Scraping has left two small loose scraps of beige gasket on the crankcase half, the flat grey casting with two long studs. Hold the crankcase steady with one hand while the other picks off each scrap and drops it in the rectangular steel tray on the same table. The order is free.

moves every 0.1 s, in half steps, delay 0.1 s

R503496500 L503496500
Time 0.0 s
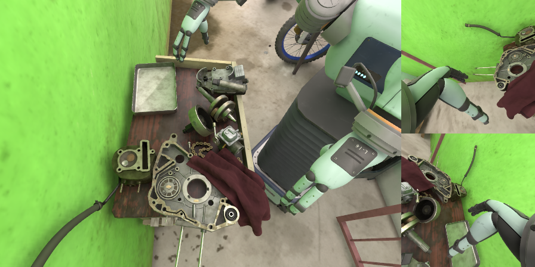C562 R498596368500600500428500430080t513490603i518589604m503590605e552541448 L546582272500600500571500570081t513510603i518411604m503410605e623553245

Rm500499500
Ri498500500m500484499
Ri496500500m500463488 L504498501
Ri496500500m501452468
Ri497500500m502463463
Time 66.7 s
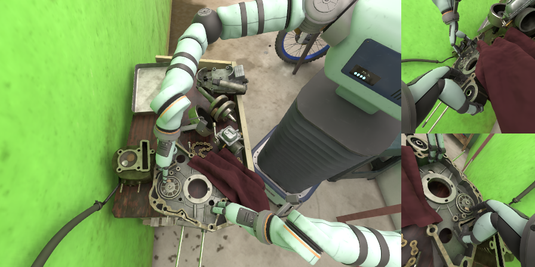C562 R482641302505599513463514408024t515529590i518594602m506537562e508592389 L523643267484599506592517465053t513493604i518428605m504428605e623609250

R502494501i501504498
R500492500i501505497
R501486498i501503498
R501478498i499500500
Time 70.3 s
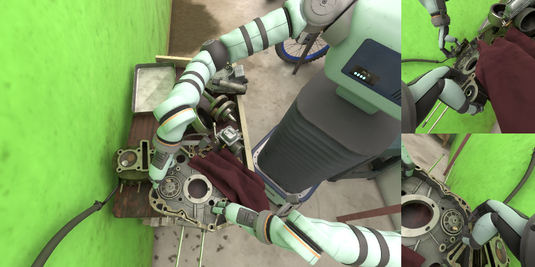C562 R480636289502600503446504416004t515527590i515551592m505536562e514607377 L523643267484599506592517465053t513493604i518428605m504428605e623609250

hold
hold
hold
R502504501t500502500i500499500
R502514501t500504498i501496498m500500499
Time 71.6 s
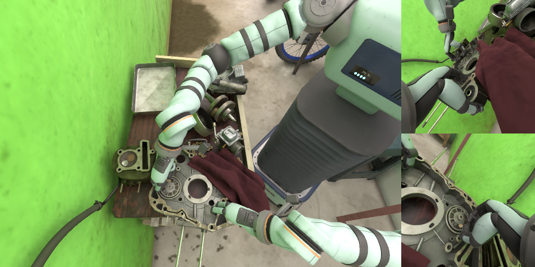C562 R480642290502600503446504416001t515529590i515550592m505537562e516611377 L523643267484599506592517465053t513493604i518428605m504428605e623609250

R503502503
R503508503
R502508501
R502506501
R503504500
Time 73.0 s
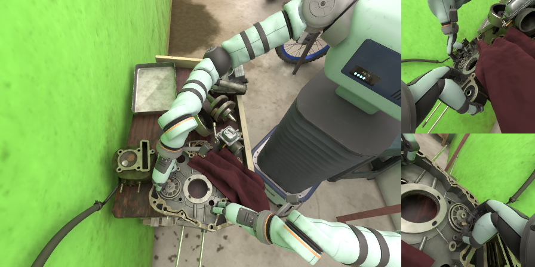C562 R480645290502600502445503417002t515529591i515550592m505536563e517614377 L523643267484599506592517465053t513493604i518428605m504428605e623609250

Rm500501500
hold
hold
Rt500505500i501495500
hold
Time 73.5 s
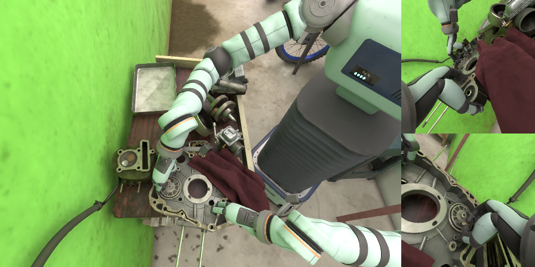C562 R480645290502600502445503417002t515529591i515550592m505537562e517614377 L523643267484599506592517465053t513493604i518428605m503428605e623609250

Ri501495500
Rt500504500i500495499
Rt500499499i499499499m500500499
hold
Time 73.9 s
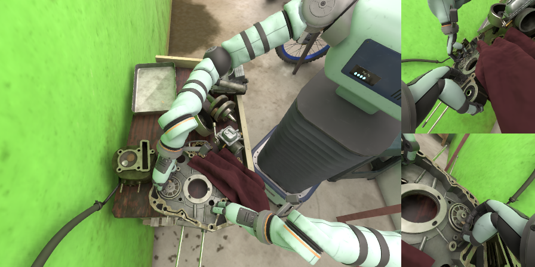C562 R480645290502600502445503417000t515532591i516546592m505537562e517614377 L523643267484599506592517465053t513493604i518428605m503428605e623609250

hold
Rt500501500i500499500m500500499
Rt500501500
hold
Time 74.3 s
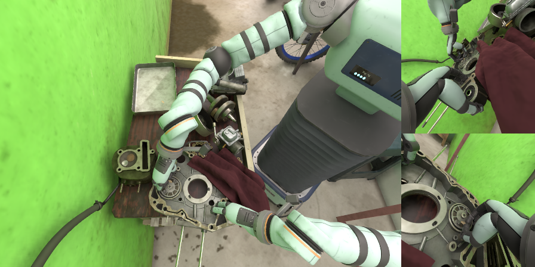C562 R480645290502600502445503417000t515531590i516545591m505537562e517614377 L523643267484599506592517465053t513493604i518428605m503428605e623609250

hold
hold
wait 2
R500498503
R500496503
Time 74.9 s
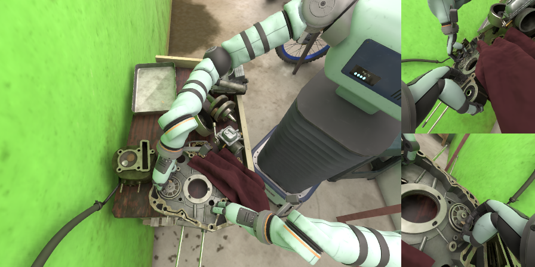C562 R480645290502600502445503417000t515532591i516545592m505537561e517614377 L523643267484599506592517465053t513493604i518428605m503428605e623609250

R500494503
R499494504
R497494503
R499496502
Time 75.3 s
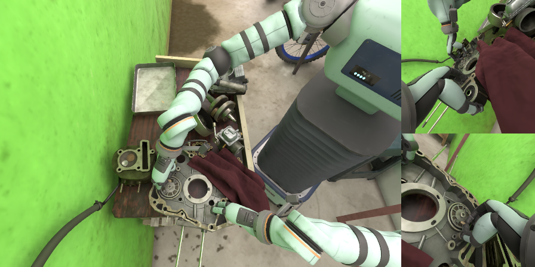C562 R480645290502600503445503417000t515532591i516545592m505537561e517613377 L523643267484599506592517465053t513494604i518429605m503428605e623609250

hold
R502496501
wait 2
R502498501
R502500501
Rt500499500i500501500
Rt500498500i500502500
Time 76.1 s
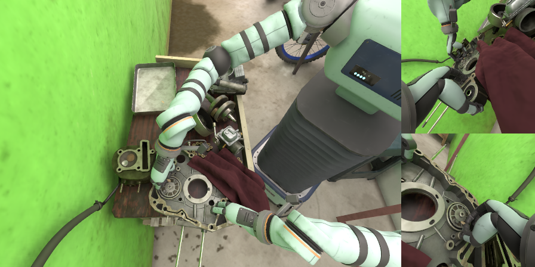C562 R479645290502600503445503417000t515532591i516545592m505537561e517613377 L523643267484599506592517465053t513493604i518428605m503428605e623609250

R504498501t500497500
R506498500t500499500i500502500
R507498498
R507498498t500501500
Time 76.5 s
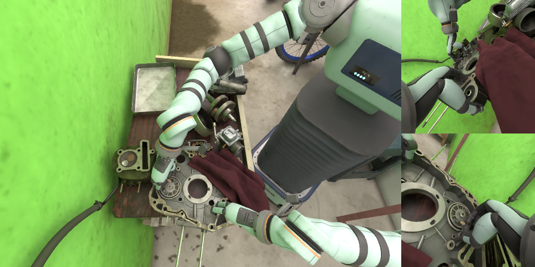C562 R480645290502600502445503417000t515530591i516547592m505537561e517613377 L523643267484599506592517465053t513493604i518428605m503428605e623609250

hold
R502500501
hold
hold
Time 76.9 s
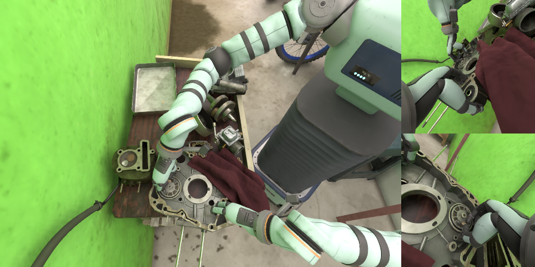C562 R480645290502600502445503417000t515530591i516547592m505537561e517614377 L523643267484599506592517465053t513493604i518428605m503428605e623609250

R502498501
R503496500
Lt504477497i498512499m501507499
R504498501
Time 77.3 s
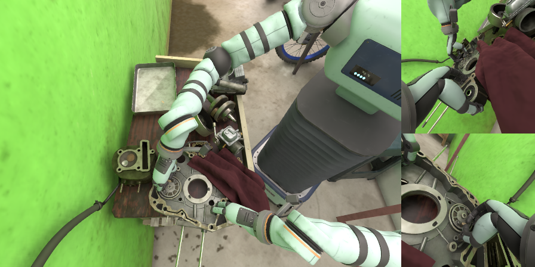C562 R481645290502600503445503417000t515530591i516547592m505537561e517614377 L523643267484599506592517465053t513493604i518428605m503428605e623609250

hold
hold
R502498501
Ri499500500
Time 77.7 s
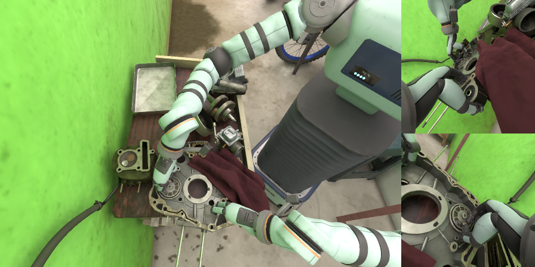C562 R481645290502600503445503417000t515530591i516547592m505537561e517614377 L523643267484599506592517465053t513493604i517428605m504428605e623609250

hold
hold
Rt500505500i500495500m500500502
hold
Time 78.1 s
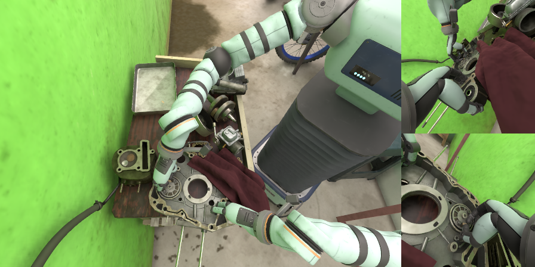C562 R481645290502600503445503417000t515531591i515547591m505537561e517614377 L523643267484599506592517465053t513493604i517428605m504428605e623609250

Rt500502500i500498500
R502500501t500500499i500500499m500500499
hold
hold
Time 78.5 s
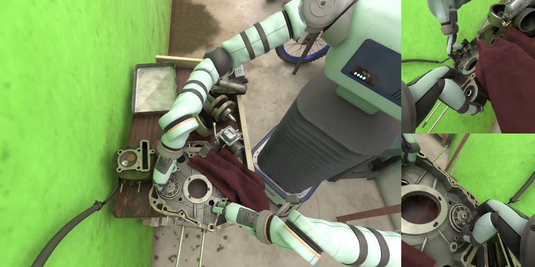C562 R481645290502600503445503417000t514531591i515546592m505537562e517614377 L523643267484599506592517465053t513493604i517428605m504428605e623609250

hold
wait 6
R502496501
R502492501
R502488501
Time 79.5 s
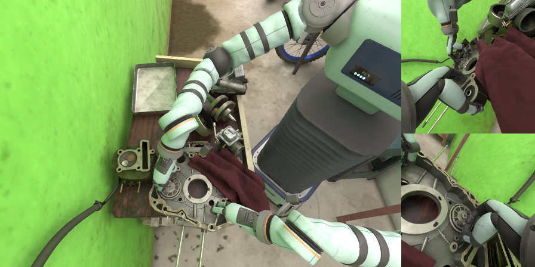C562 R481645290502600503445503417000t514531590i516546592m505537561e517614377 L523643267484599506592517465053t513494604i517428605m504428605e623609250

hold
Lt503477497i500512499m499507499
hold
hold
R503480503
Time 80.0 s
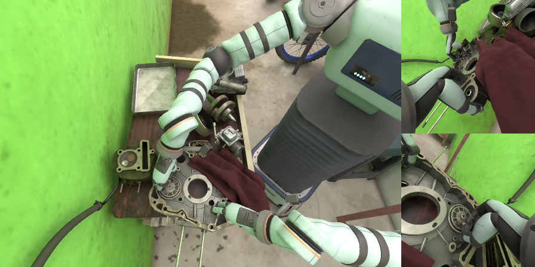C562 R481644290502600503445503417000t514531590i516546592m505537561e517613377 L523643267484599506592517465053t513494604i517428605m503428605e623609250

R503462503
R501444508
R501434520
R504434541500494500500
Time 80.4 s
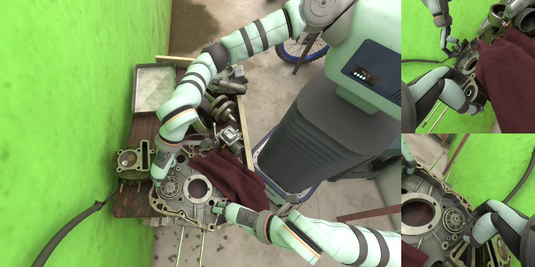C562 R481635291502600502445503417000t514531590i516546592m505537561e515610377 L523643267484599506592517465053t513494604i517429605m503428605e623609250

R505446562499488502500
R503466579497486500500
R502484589497486500500
R503494592497486500500
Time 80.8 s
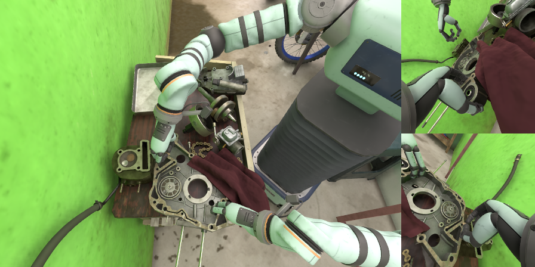C562 R481626305500600501452501412000t514531590i516546592m505537561e512606389 L523643267484599506592517465053t513494604i517429605m503428605e623609250

R504498590497486500500
R500500592497486500500
R496502591497486500500
R488508590498488499500
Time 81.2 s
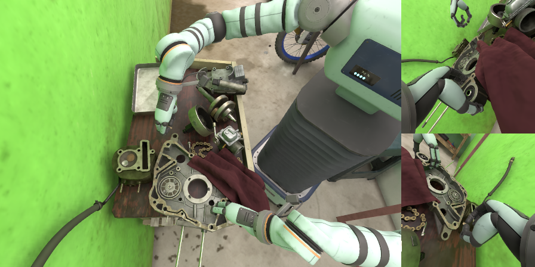C562 R481626322500600498460498408000t514531590i516546592m505537561e515606409 L523643267484599506592517465053t513494604i517429605m503428605e623609250

R482512588500488500500e526506559
R477516585499486502500
R474518583497486500500
R471518583497486500500
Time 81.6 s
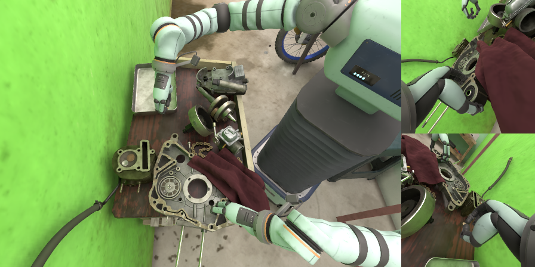C562 R476629343499600496471496404000t514531590i516546592m505537561e521607424 L522643267484599506592517465053t513494604i517429605m503428605e623609250

R471520583499486502500
R472522582499488502500
R473526577499488502500
R476536571499490502500
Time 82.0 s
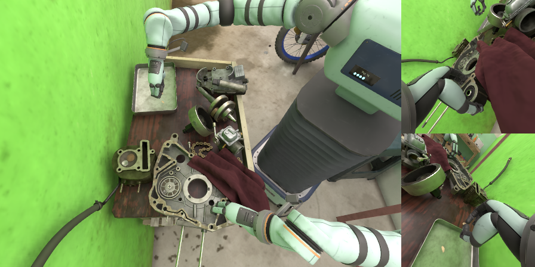C562 R470634361499600494481493402000t514531590i516546592m505537561e526607432 L523643267484599506592517465053t513494604i517429605m503428605e623609250

R479548564499494502500
R485558548
R491562535
R496552520
